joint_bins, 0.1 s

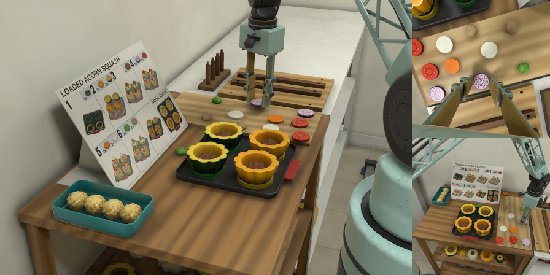R joints 82 54 89 0 37 -124, 153 -865 53, 0 0 -100, 67 -75 0, 51. Torso joints 228. Base. Camera 424 618 713, -6 -88 -48, -100 7 0

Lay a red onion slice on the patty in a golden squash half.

127 123 137 128 124 129 71 128 128 128 128
